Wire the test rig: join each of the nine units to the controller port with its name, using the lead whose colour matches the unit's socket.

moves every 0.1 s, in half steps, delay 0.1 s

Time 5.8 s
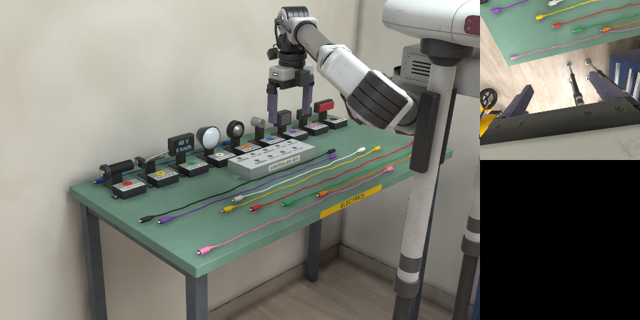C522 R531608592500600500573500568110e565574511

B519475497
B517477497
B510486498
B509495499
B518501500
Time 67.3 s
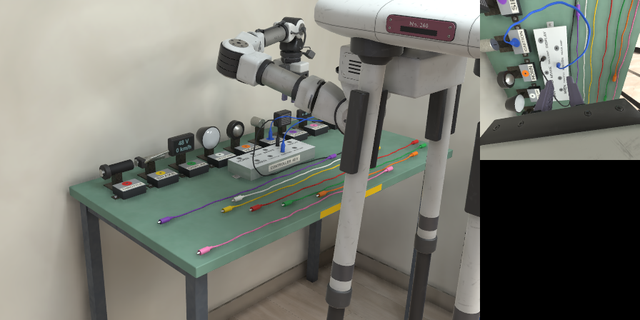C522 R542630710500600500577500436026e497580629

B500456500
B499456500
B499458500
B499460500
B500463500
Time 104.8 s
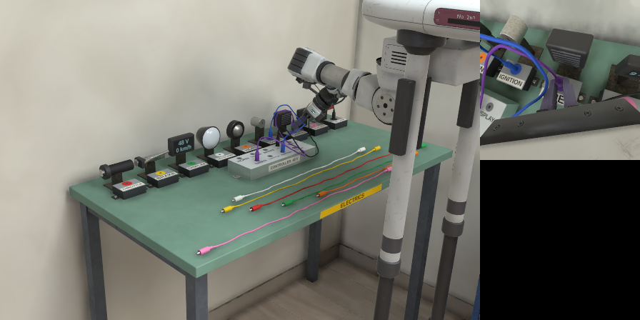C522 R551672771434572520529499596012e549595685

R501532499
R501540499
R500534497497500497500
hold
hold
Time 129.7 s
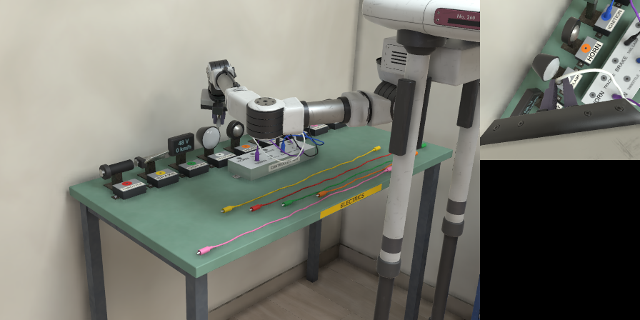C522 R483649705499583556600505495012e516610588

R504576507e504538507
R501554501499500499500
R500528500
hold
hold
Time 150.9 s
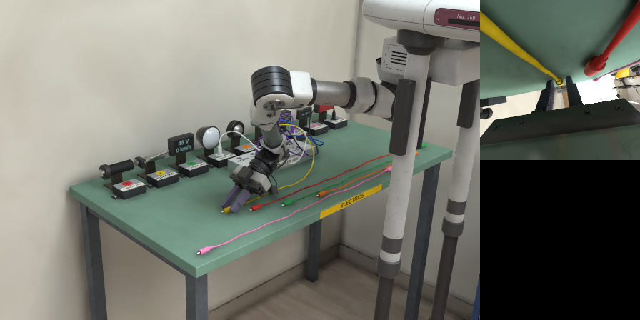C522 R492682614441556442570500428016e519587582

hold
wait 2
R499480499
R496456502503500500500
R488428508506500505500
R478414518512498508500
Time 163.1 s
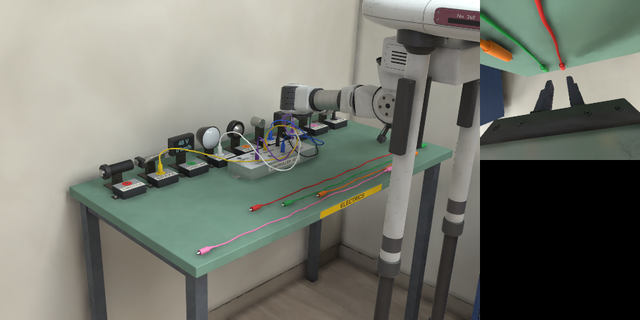C522 R657672752560557556432500573026e543620678

R525532534
R522534529
R516532523
R513528515
R509522508
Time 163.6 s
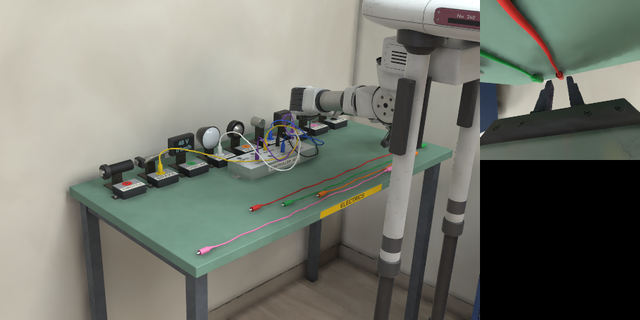C522 R663679759560558556432500573026e551623684

R504512504
hold
hold
R500504500499498501474
hold
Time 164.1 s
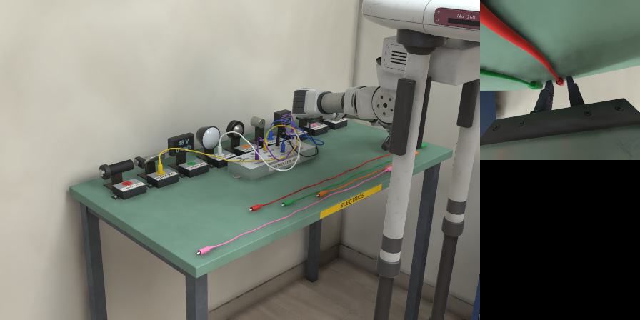C522 R664682760560557556432500573026e552625684

hold
hold
hold
hold
hold
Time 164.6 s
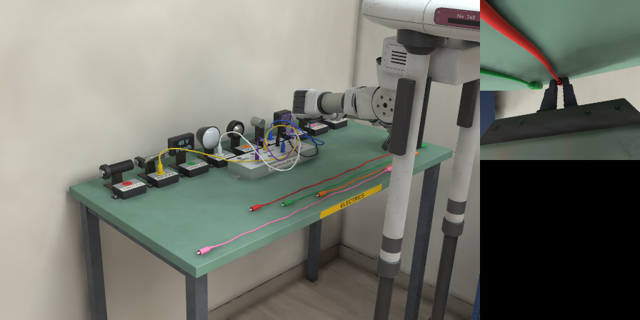C522 R664682761559558556431500573012e553626684

hold
R500480500
R496456499500500500500
R479426494503500497500e471460490
R457414485504496496500
R430410476498488496500
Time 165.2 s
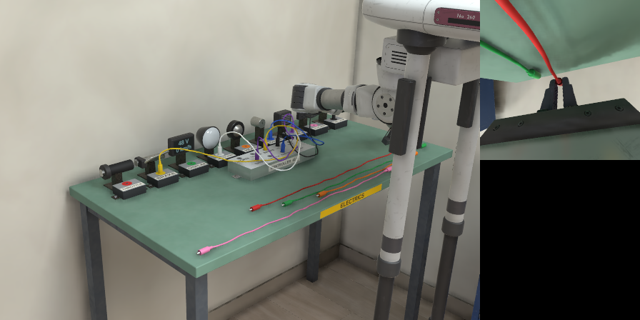C522 R663676760559558556431500573011e550621684

R413414468489480498500
R401420463479470499500
R397424461472464501500
R392432460466460504500
R391438459466460507500
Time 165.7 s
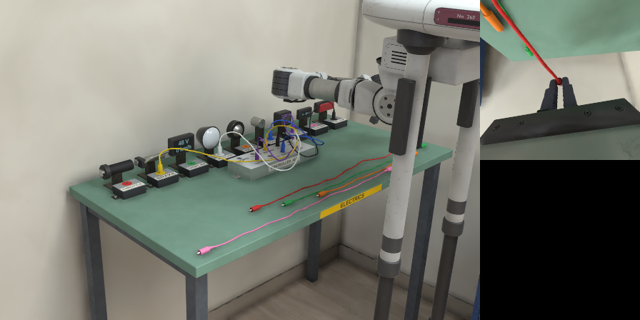C522 R641653752548563561418508557011e534604672

R388448456465460511500
R384456455464460513500
R382468453461458513500
R381478452459458511500
R379488451458458510500
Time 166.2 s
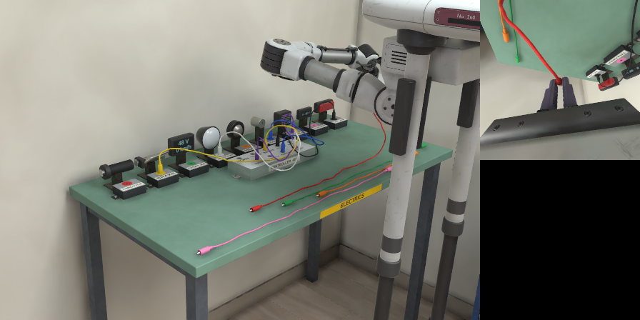C522 R612641741522583551403512522011e527583657

R379496448459460509500e488462451
R382498448459458506500e490470455
R383500446458456504500e490472455
R383500446459456500500e489488459
R385500448459456497500e479520461
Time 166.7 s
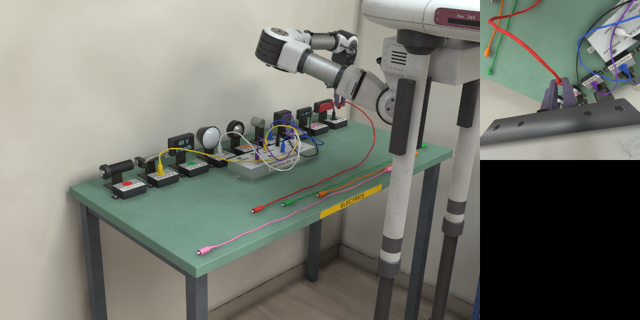C522 R586639729504596526401508486011e523574645

R388500447463454493500
R391502447463454490500
R392502446467452486500e484510455
R396500447468452481500e486512457
R399498450472454477500e487512458
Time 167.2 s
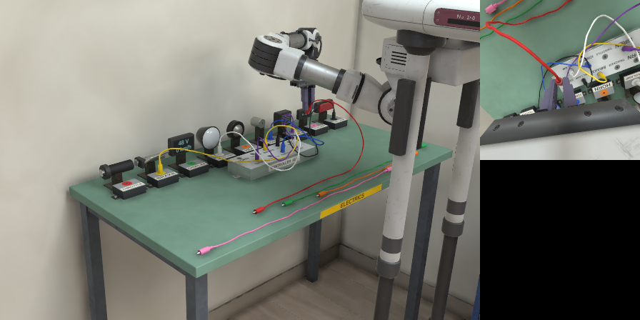C522 R555639714507599492417501444012e518578634

R401500451474454473500e490510461
R399506453476454473500e490514461
R404518454479456472500e488532469
R431548460479464472500e487552482
R462578467481474471500e487568496
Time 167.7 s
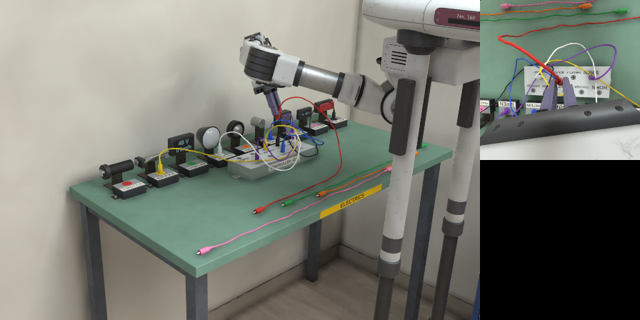C522 R529640702536591479447502415012e515583624

R491592481487486479500e490568505
R505588488492494488500e493560507
R510572495e497540503
R506552500
R501528501
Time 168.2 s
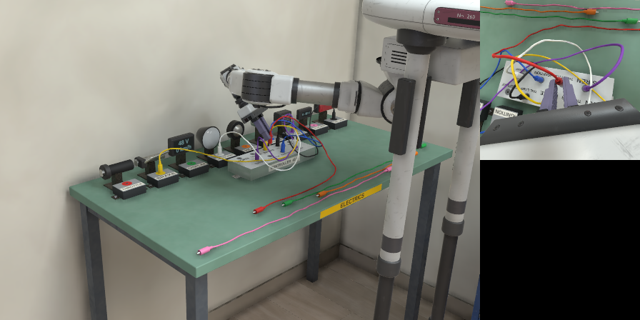C522 R525660697553581476458500409012e513598624

R500510500500500500500
hold
hold
hold
hold
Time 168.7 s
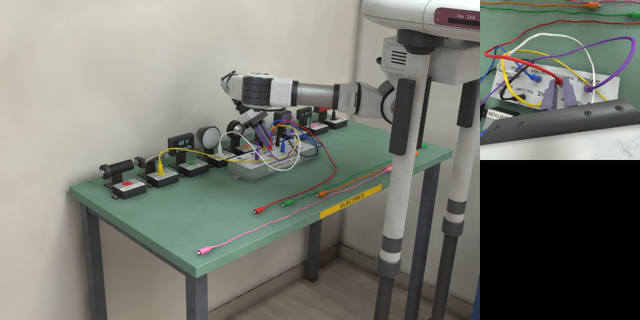C522 R525663697553582476458500409012e513600624

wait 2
R499508501
R500514503
R501518501
R500514500
R500514500
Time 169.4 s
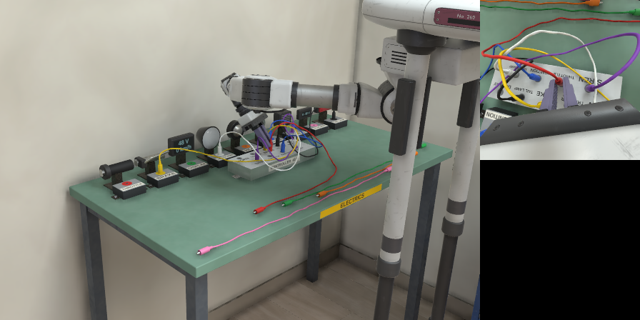C522 R525665697553581476458500409012e513601624

R500514500
R501518501
R500520500e500504503
R500526500
R500532500
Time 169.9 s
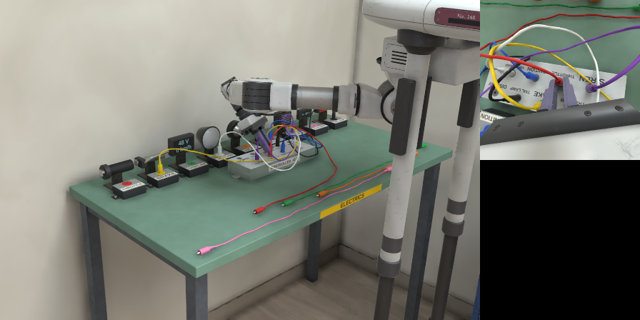C522 R525668697553581476458500409012e513603625

R500528500
hold
hold
R500512500
R500502500502500504514
R501498501
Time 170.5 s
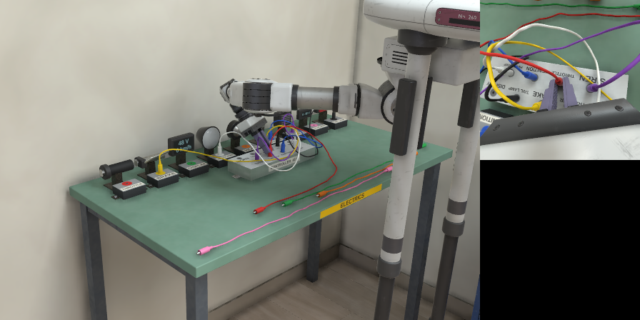C522 R525670697554581475458500409012e513604625

hold
hold
hold
hold
hold
hold
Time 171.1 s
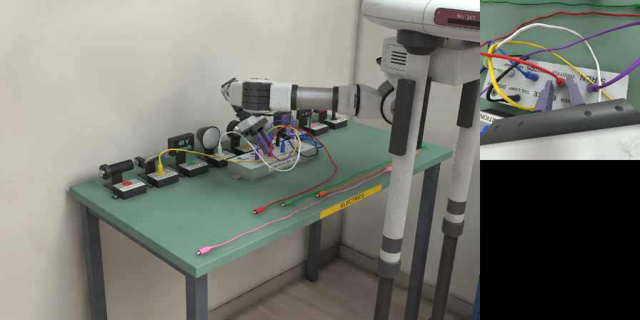C522 R525669698553582476458500409026e513603625

R497496500
R492480503
R482460508499500501500e502474513
R471438514503500508500e502458510
R461422518508500518500e504440498
R453406519515500533500e505422483
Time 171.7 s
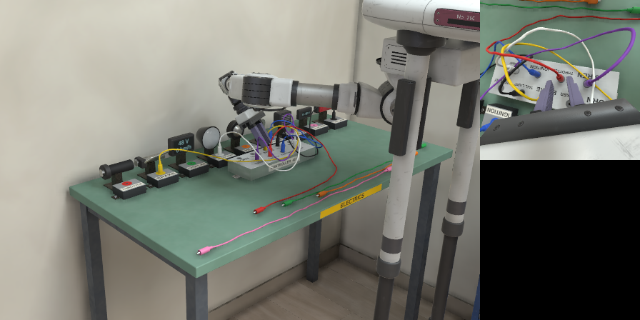C522 R522662699551583476458499409026e513599626

R451398514520500546500e510406466
R459388500523498552500e516396441
R472390480522498553500
R487414447515494555500e519432403
R497446418503484555500e516466400
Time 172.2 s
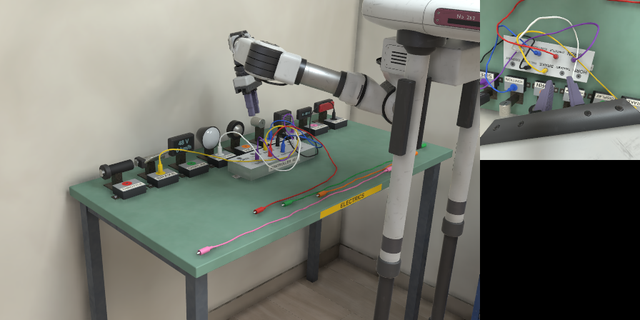C522 R512636700516598492459499409026e516576615

R505482406489466550500e510490425
R511506406480448542500e508492459
R517522409476438538500
R518530407475438539500
R519534403473444543500
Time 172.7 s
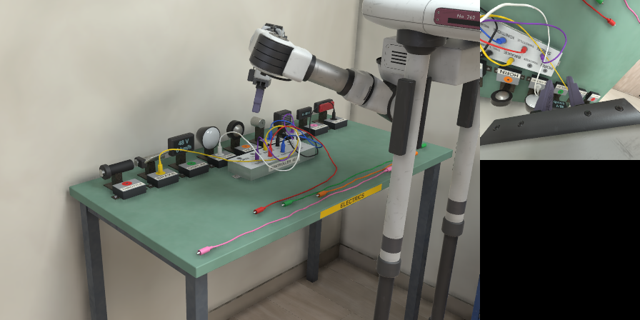C522 R513631678478596481494479402026e520569599

R518538399476450546500
R513546395482458549500e503498497
R509552394488466551500e495514490
R503562397495472553500
R502570404502476554500
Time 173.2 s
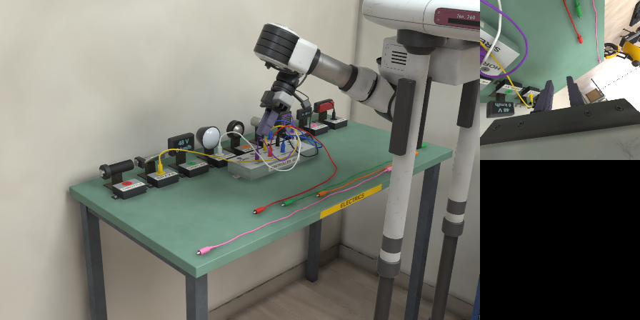C522 R516640655458578454540471413026e522565598

R503580415506480552500e486524517
R504584428512482546500e481542523
R505582442508482529500e476556514
R507576454506482511500e480564501
R507562469
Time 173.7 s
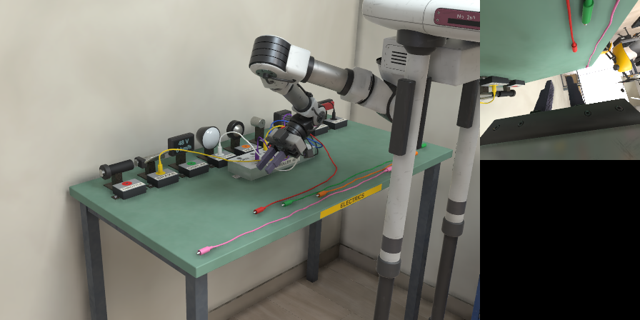C522 R517659633437557447563498423026e518574600

R506544479
R504524490
hold
hold
hold
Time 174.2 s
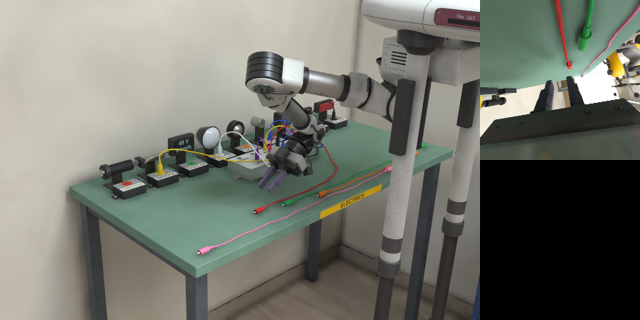C522 R518671626439557444568501427026e516582599

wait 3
R495508485497496503500
R492516468496494504500
R490524455492494506500
R490528452492494506500
R490532458
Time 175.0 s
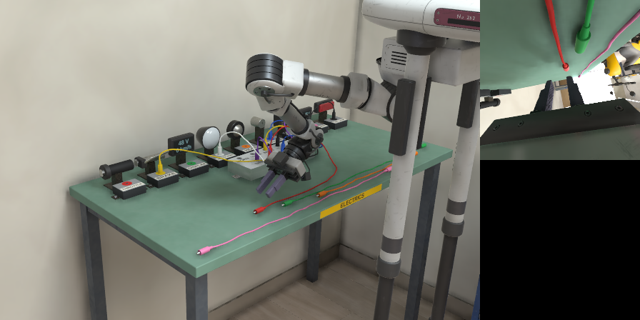C522 R516674621440553441570500429026e515584598

R490530466
R492528479
R494524489
R497514494
hold
